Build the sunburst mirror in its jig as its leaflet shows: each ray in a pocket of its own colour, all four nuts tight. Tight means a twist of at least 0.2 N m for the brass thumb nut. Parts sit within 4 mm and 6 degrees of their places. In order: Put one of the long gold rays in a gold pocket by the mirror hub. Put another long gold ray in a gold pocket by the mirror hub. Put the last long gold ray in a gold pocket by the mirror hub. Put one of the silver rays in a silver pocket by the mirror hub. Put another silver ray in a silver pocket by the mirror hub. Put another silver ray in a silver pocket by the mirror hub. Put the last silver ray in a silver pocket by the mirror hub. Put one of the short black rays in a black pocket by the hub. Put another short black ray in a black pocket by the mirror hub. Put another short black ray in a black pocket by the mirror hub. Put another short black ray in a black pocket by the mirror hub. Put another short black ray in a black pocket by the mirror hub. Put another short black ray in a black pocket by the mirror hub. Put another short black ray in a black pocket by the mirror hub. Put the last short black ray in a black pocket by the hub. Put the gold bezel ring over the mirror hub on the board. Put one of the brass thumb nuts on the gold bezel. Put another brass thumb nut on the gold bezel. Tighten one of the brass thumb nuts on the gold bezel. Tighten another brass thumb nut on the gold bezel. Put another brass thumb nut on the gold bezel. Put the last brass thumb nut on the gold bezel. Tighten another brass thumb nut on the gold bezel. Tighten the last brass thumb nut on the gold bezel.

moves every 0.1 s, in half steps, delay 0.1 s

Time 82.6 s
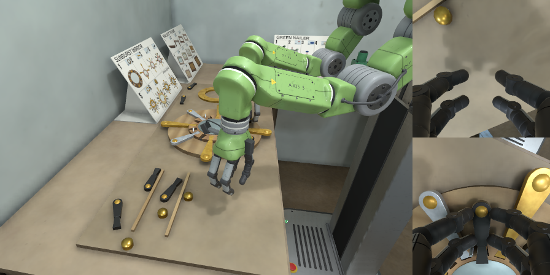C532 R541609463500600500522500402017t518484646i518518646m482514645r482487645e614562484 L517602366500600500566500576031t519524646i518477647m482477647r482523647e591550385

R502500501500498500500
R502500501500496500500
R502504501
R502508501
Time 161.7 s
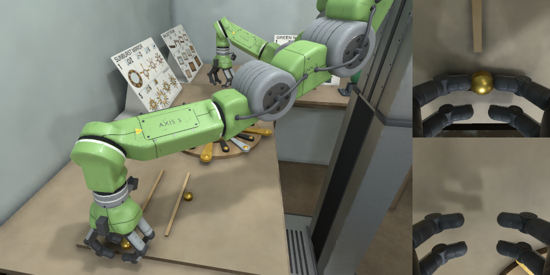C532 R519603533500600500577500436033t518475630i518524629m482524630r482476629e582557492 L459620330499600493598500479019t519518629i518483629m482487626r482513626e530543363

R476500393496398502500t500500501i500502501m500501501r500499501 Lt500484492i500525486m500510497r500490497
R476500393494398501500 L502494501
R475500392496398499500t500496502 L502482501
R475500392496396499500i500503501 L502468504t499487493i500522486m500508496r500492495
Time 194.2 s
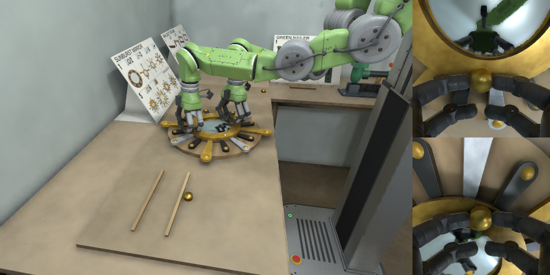C532 R525611462495600495566500425019t519482631i518518632m482511629r482487629e602564486 L486611446494600497538500408019t518517631i518482631m482488629r482512629e562542419

R498498519502618501500t500506497i500492496m500497498r500503498 L503498518500620500500t500492496i501512494m500506497r500494497
R500498518502618501500t500507497i500489495m500494497r500506497 L506498518500618500500t500492496i501513494m500506497r500494497
R503498518500620500500t500508496i500487494m500494497r500507497 L509496518500620500500i501512494
R509498518500620500500t500507496i500488494r500504498e494498501 L514496514500620500500t500493497i501511495m500501500r500499500e497512500
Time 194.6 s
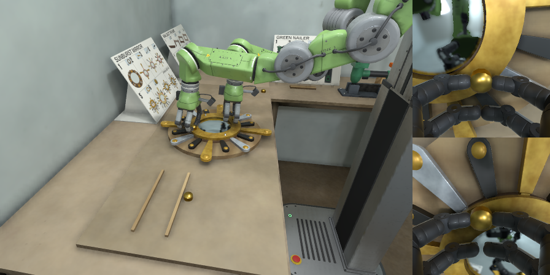C532 R524612466493600501486500401018t519483631i518517631m482508627r482491627e602565487 L486612450493600503455499411018t518517631i518482631m482493626r482507626e562544419

R512498517500620500500i500490495m500499500r500501500e499500502 L516496513500620500500t500494497i501510496m500499501r500501501
R516496513500620500500t500505497i500491496m500501501r500498501 L519498508500620500500t500495497i501509496m500498501r500502501
R518496510500618500500t500504498i500492497m500503502r500497502 L520498504500618500500t500496498i501507497m500497502r500503502
R518498507500618500500t500503498i500493497m500504502r500496502 L520498501500618500500i501506498m500496502r500504502
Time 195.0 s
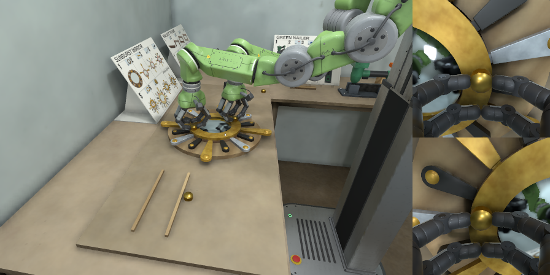C532 R527612469496600506415500447018t519483631i518517631m482507627r482492627e602565487 L489611452498600507403500477019t518517631i518482631m482492627r482508627e563546419

R520498504500618500500i500495498m500504502 L521498496500618500500t500497499i501505498
R518498500500604500500t500503499m500503501r500497501 L518498494500604500500i501505498m500497501
R515498497500586500500 L513498493498588499500t500496498i501506497m500499500
R510498498500562500500t500504498i500494497m500500499r500499500 L511498493498562499500t500495497i501508496m500501499r500499499
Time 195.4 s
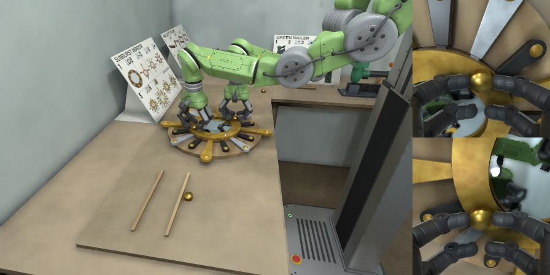C532 R530611470501600507403500523019t519482631i518518632m482512629r482488629e602565487 L493611452503600506415500553019t518517631i518482631m482488629r482512629e563547419

R507498498500538500500t500505497i500492496m500497499r500502499 L507498495500538500500t500494496i501510495m500504498r500497498
R506498499500518500500t500506496i500491495m500497498r500504498 L504498498500518500500t500493496i501511494m500505497r500495497
R503498500t500507497i500489495m500496498r500505498 Lt500492496i501512494m500505498
Rt500507496m500497498 Li501512495
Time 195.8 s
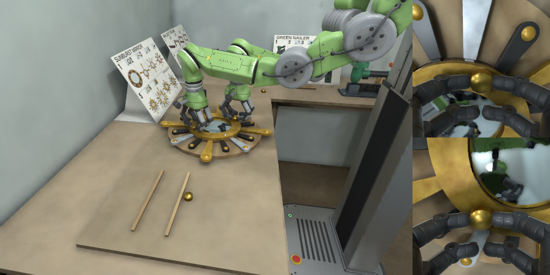C532 R531612469503600506411500546018t519483631i518517631m482509628r482490628e602566487 L494612451505600504431500573018t518517631i518482631m482492627r482508627e563547419

Rt500507497m500498499 Li501511495m500501500r500499500
Rt500505498i500493497m500501501r500498501 Lt500493497i501510496m500499501r500500501
Rm500502502 Lt500494497i501509496m500498501r500502501
Rt500504498i500494497m500503502r500497502 Lt500496498i501507497m500497502r500503502
Rm500503501r500497501 L501496498i501506497m500496501r500504501
Rt500503498i501495497m500503501r500497501 Lt500497499i502505498m500496502r500504502
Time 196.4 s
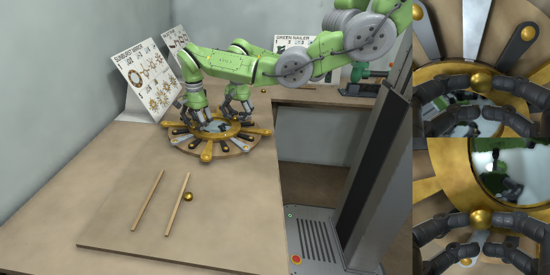C532 R531612469503600506411500546018t519483631i518517631m482509628r482490628e602566487 L494612451505600504431500572019t518517631i518482631m482492628r482509628e563547419

Ri501495498 Li502505498m500497501
Rt499504498i501494497m500499500r500501500 Lt500495498i502507497m500500499r500499500
Rt499506497i501491495m500497498r500504498 Lt500494497i502509496m500503499r500497499
R503498500500498500500t500503499i500495498m500498499r500502499 L503498500500498500500t500497498i501505498m500501499r500499499
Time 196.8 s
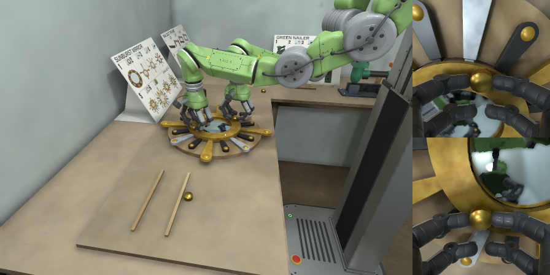C532 R531612469503600506411500546019t518482631i518517631m482511629r482488629e602566487 L494611451505600504431500572019t518517631i518482632m482488628r482512629e562547419

R502498501500494500500t501500500i500500501m500501500r500499500 L502496501500494500500t500501500i500500501m500499501r500501500
R499496502500480500500t501499500i500501500m500503501r500496501 L500496503500480500500i500499500m500497501r500503501
R496496502500460500500t500498500i500502500m500504501r500496501 L497496503502460501500t500502500i500498500m500497501r500504501
R493496502500432500500t500498500i500502500m500504501r500496501 L493496505502432501500t500502500i500498499m500496501r500504501
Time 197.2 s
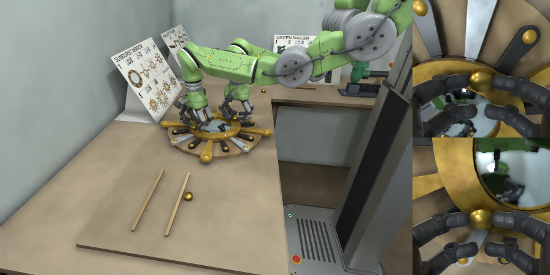C532 R531611469503600507407500537021t519481632i518519632m482511628r482488628e602565487 L493611451505600505424500565022t518518632i518480632m482488629r482512629e562547419

R487496500499404502500t500497499i500503499m500504500r500496500 L489496507500404500500t500503499i500497499m500496500r500504500
R486498499499386502500t500497499i500503499m500504500r500496500 L486498504500386500500t500503500i500497499m500496500r500503500
R485500496500380500500m500504500r500496500 L484498500500380500500i500499499m500496500r500504500
R486498491500380500500t500501500i500499500m500504501r500497501 L485498496500380500500t500499500i500502500m500496501r500503501
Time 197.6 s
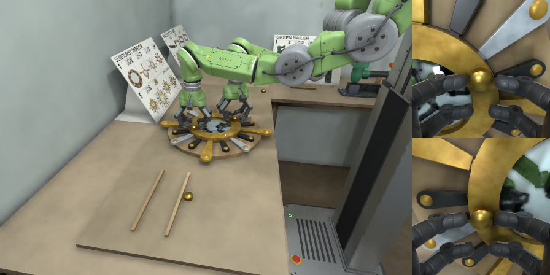C532 R528611469498600506406500467028t519478631i518522631m482516629r482483629e602565487 L490611452500600507400500500029t518522631i518477631m482483629r482517629e562546419

R487498487500380500500 L485498493500380500500
R491498485500380500500i500498500m500502501r500498501 L488498490500380500500i500502500r500502501
R495500483500380500500r500499501 L490498487499380502500
R498498483499380502500m500501501r500499501 L494498485499380502500
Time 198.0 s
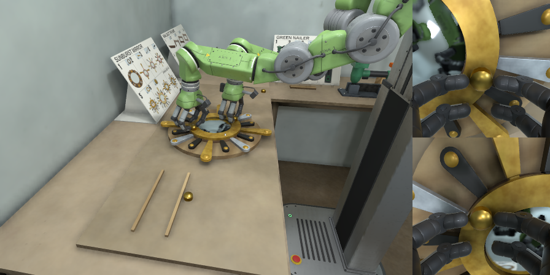C532 R525611467494600503464500407025t519479631i518521631m482519630r482480630e601564486 L487611451495600505436500423025t518521631i518479631m482480630r482520630e562544419

R504498483499378502500 L498498483500380500500e497498500
R507498482499378502500 L501498483502380501500
R511500483502380501500 L504498483500380500500
R513498487502380501500 L507498482500380500500
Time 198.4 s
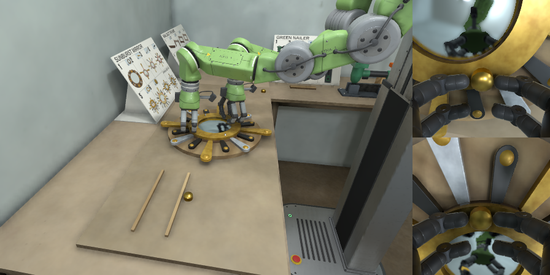C532 R525611463494600496549500413025t519479631i518520631m482520631r482480631e602564487 L486611447493600499518500402025t518521631i518479631m482480630r482520630e562544419

R514498489500380500500 L511498483500380500500
R519498492500380500500 L516500487500380500500
R521498496500380500500 L519498490500380500500
R518498500500386500500 L521498494499380502500
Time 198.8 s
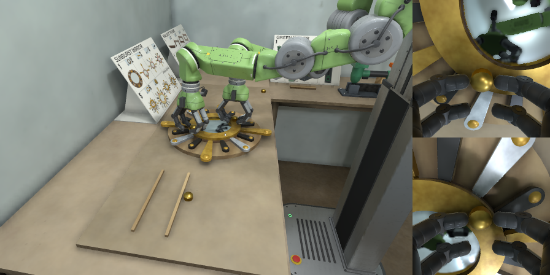C532 R528611460498600493598501482025t519479631i518520631m482520631r482480631e602562487 L488611444497600494587500450025t518521631i518479631m482480630r482520630e562541419

R516500503500400500500 L520498498500380500500
R513500503500426500500t499501500 L520498501500388500500e496490502
R509500502500454500500 L516498503500402500500e496494502
R504500501500478500500 L513502503500428500500
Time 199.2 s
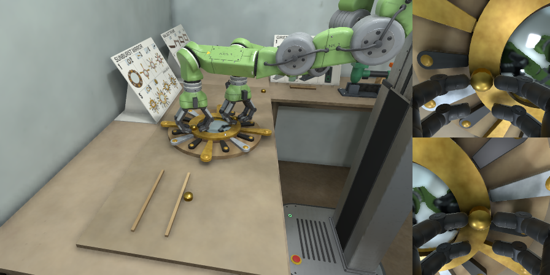C532 R531611461503600494590500544025t518479631i518520631m482520631r482480631e603561487 L492611443502600493595500530025t518521631i518479631m482480630r482520630e562538419

R503500500500492500500 L507500503500454500500
L506498502500476500500
hold
hold
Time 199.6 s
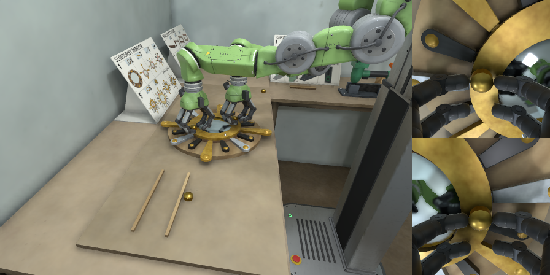C532 R532611461503600494587500550024t518480631i518520631m482520631r482480631e603560487 L493611444504600494582500557025t518521631i518479631m482480630r482520630e562537419

hold
hold
R502498501500504500500t500503500i500497500m500497500r500503500 L501500498500504500500t500497499i500503499m500502500r500497500
R500498500500512500500t500505500i500495500m500495500r500505500 L501500498500512500500t500495499i500506499m500504500r500495500
R496498499500530500500t500500499i500495500m500495500r500505500 L498498496500530500500t500495500m500504501r500495500
